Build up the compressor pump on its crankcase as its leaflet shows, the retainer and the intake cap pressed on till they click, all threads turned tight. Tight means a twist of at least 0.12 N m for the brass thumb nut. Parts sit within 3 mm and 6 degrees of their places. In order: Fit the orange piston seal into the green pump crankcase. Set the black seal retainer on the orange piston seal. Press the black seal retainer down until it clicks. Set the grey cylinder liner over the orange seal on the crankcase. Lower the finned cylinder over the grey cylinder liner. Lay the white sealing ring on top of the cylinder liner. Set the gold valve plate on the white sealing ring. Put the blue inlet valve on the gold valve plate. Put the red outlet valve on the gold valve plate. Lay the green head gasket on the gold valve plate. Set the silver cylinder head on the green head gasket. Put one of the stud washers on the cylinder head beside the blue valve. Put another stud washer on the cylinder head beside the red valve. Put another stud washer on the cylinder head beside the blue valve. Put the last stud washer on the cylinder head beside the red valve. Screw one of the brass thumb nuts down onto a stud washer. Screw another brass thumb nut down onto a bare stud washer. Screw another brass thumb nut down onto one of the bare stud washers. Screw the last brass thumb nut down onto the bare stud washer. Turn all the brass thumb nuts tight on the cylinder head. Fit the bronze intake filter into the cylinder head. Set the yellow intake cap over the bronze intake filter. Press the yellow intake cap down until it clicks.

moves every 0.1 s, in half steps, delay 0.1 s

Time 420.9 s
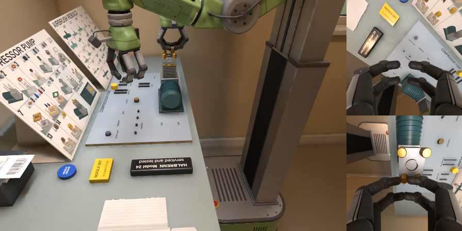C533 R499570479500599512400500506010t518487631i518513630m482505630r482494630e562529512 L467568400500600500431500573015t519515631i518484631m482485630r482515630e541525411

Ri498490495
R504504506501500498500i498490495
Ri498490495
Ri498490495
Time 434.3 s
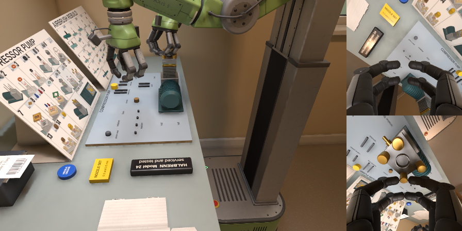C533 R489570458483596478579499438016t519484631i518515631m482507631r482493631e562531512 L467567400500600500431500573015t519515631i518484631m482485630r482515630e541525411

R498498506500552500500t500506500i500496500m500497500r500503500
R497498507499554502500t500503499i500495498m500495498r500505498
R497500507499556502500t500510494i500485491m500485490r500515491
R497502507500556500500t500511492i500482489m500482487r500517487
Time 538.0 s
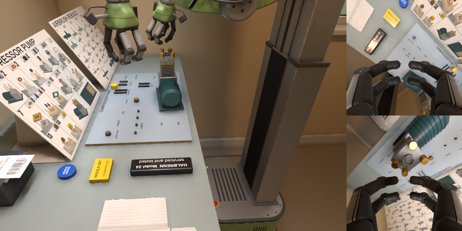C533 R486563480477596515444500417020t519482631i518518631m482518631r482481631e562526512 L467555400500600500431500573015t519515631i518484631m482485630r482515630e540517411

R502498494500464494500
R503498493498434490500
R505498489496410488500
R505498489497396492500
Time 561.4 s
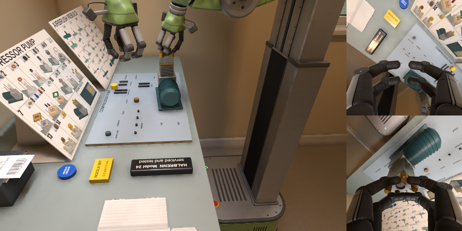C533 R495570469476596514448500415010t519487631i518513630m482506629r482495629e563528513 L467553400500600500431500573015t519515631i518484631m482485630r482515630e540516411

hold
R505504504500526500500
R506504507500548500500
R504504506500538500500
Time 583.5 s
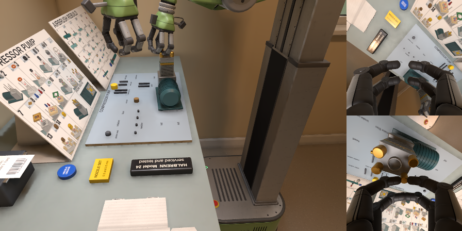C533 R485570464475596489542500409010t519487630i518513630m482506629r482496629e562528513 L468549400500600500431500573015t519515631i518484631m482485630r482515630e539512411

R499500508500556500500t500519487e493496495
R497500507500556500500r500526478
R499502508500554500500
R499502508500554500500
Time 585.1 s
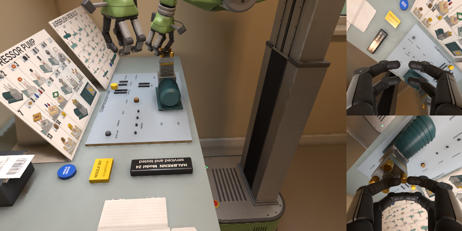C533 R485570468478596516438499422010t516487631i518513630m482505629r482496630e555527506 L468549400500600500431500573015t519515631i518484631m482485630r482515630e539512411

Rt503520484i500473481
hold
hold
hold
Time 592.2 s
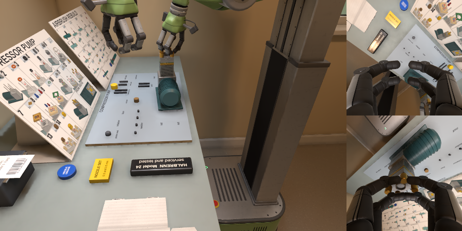C533 R495570469477596514447500415010t520487631i518513630m482505629r482496630e563527513 L468548400500600500431500573015t519515631i518484631m482485630r482515630e539511411

Ri501472480
R498502506500502500500i501472480
R501502509500524500500i501472480
R502502510500544500500i502472480
R501502509502534501500i502472480
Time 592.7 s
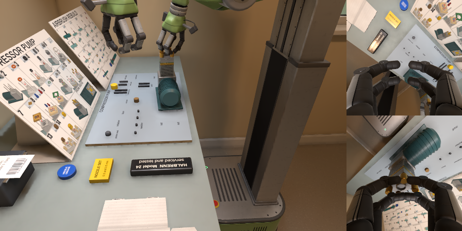C533 R495570469478596516438499422010t519487631i518513630m482505629r482496630e562527512 L468548400500600500431500573015t519515631i518484631m482485630r482515630e539511411

R500502506500514500500i502472480
R500502506t499520483i502472480
Ri502473481
Ri502472480
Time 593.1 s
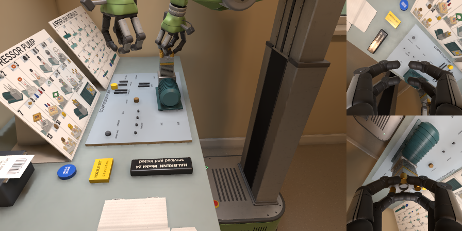C533 R496570470480596519430499429009t520487631i518513630m482505629r482496630e561527511 L468548400500600500431500573015t519515631i518484631m482485630r482515630e539511411

Ri502472480
Ri502472480
Ri502472480
R501500503i502472480 L501494503
Ri502472480
Ri502472480
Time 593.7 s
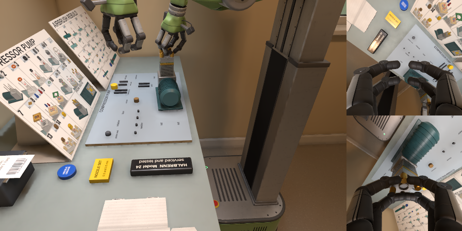C533 R496570469480596519430499429009t520488631i518513630m482505629r482496630e561527511 L467547400500600500431500573015t519515631i518484631m482485630r482515630e539511411

Ri503472480
R502498501i503472480 L504492502
Ri503472480
Rt498519483m500475479r500525478
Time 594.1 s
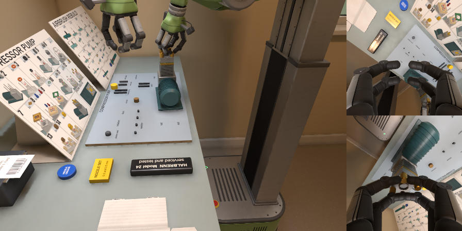C533 R496570469480596519430500429009t520488631i518512630m482505629r482496630e561527511 L468546400500600500432500573015t519515631i518484631m482485630r482515630e539510411

hold
Rt498519484i500473481m500477480r500523479 L502500501
R501500503t499510494i500486493m500489492r500511492
R500502504500502500500t500499500i500499500m500502500r500498500
R500502506i500501500m500504500r500496500
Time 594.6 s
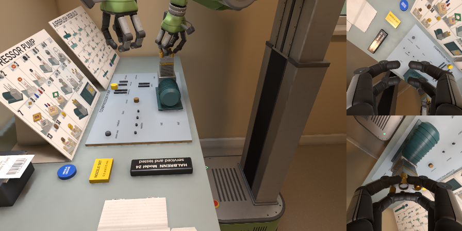C533 R496570469480596519430499429009t520487631i518512631m482506629r482495630e561527511 L468546400500600500431500573015t519515631i518484631m482485630r482515630e539510411

R500502506500504500500t499498500i500502500m500505500r500495500
Rt499498500i500503500m500504500r500496500
R500502504t499496500i500504500m500504500r500496500
Rt499493500i500509500m500509501r500490501
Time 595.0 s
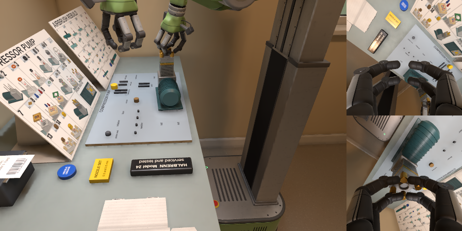C533 R495570470481596519429500430015t520484631i518515631m482511629r482490630e561527511 L467546400500600500431500573015t519515631i518484631m482485630r482515630e539510411

Rt499496500i500507500m500507501r500492501
Rt499500500i500503500
Ri500499500
R502496501t500501500i500497500m500502500r500498500
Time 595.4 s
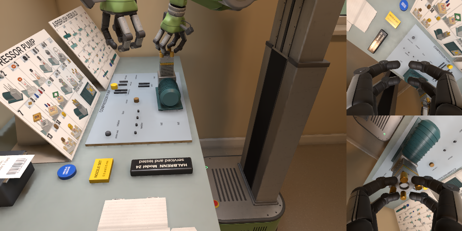C533 R495570470481596519429500430023t518482631i518521631m482518630r482482631e561527511 L467546400500600500431500573015t519515631i518484631m482485630r482515630e539510411

R502486501m500501500r500499500
R502476501501494498500
R498474504500474496500
R492478508498450490500m500499500r500501500
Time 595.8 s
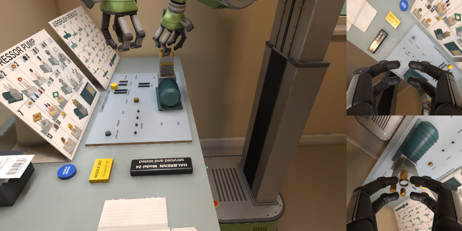C533 R495567470481597518434501425021t519482631i518518631m482519630r482481631e561525511 L467546400500600500431500573015t519515631i518484631m482485630r482515630e539510411

R487488510496422488500
R483494510495402487500
R482500512495392491500
R482498512493390497500
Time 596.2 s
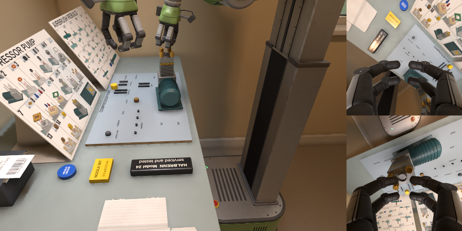C533 R491565472483598502494501400021t519482631i518518631m482518630r482482631e563524513 L468546400500600500431500573015t519515631i518484631m482485630r482515630e539510411

R482498512493390501500e514488508
R482498512493392506500e511486505
R484500513493396512500
R485504511492406514500
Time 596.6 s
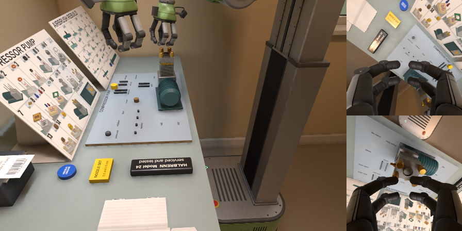C533 R487565474485597483565497424021t519482631i518518631m482518630r482482631e565522515 L467546400500600500431500573015t519515631i518484631m482485630r482515630e539510411

R491512507495436511500
R496522505497466507500
R499524502498486504500
R502520501
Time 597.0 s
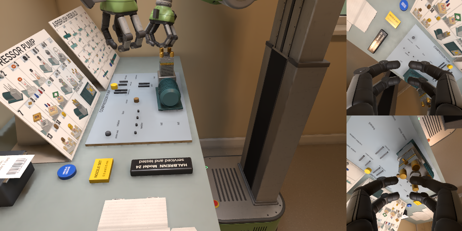C533 R486569474486596476586500449021t519482631i518518631m482518630r482482631e566523515 L467546400500600500431500573015t519515631i518484631m482485630r482515630e539510411

R503512499
hold
hold
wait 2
R501500503t500503500i500497500m500497500r500503500
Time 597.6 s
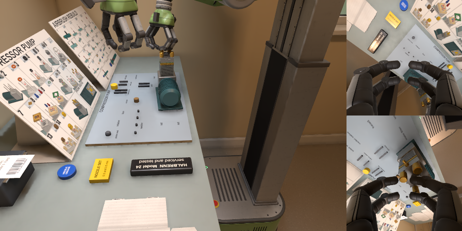C533 R486570474486596476586500449021t519482631i518518631m482518630r482482631e566524515 L467546400500600500431500573015t519515631i518484631m482485630r482515630e539510411

Rt500505500i500495500m500496500r500505500
R501500503500502500500i500495500m500496500r500505500
Rt500504500i500495500m500495500r500505500
Rt500498500i500500499r500505500
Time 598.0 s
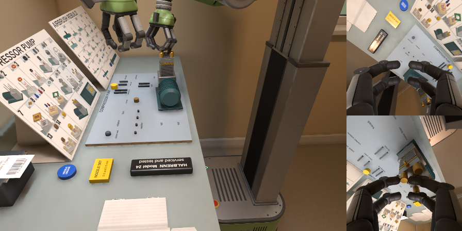C533 R485571475486596476586500448013t519486631i518515631m482514630r482487631e566524515 L467546400500600500431500573015t519515631i518484631m482485630r482515630e539510411

R504498502500502500500m500495501r500505500
Ri500500499m500495500r500505500
R502500501500504500500m500495500r500505500
R499500502500522500500m500495500r500505500
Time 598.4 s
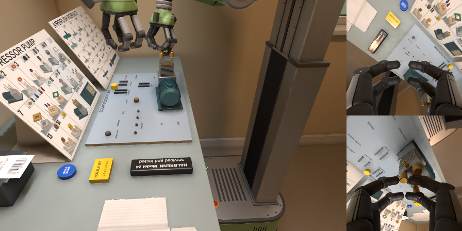C533 R486571475486596476585499447015t519483631i518515630m482508631r482493631e566524515 L467546400500600500431500573015t519515631i518484631m482485630r482515630e539510411

R497498503500542500500t500509496i500490495m500490494r500510494
R496498505500552500500t500516491i500479487m500481485r500519485
R495498507502554501500t500520486i500473480m500474476r500525476
R497498507501554503500t500518487i500474481m500475478r500525478
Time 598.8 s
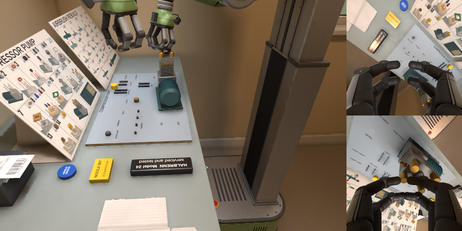C533 R484571476479596483562500422010t519487630i518513629m482505629r482495629e568525516 L468546400500600500431500573015t519515631i518484631m482485630r482515630e539510411

R497498507499554502500t500519487i500472481m500475480r500525479
R497500507500554500500t499519487
R497498507500554500500
R497500507500556500500e494498498
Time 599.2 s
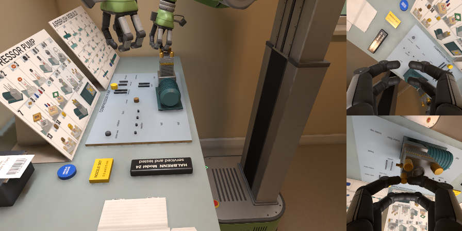C533 R484570478474596492528500404010t518487631i518513629m482505629r482495629e568527516 L468546400500600500431500573015t519515631i518484631m482485630r482515630e539510411

R494500508500556500500
R496500509500554500500
R498500510500554500500
R498500510500556500500
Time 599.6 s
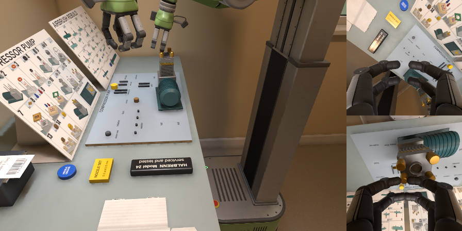C533 R484570479473596503490500401010t517487631i518513630m482505629r482495629e566526515 L468546400500600500431500573015t519515631i518484631m482485630r482515630e539510411

R498500510500556500500
R502502512500556500500t501520484
R502502510500552500500
R503502508500534500500
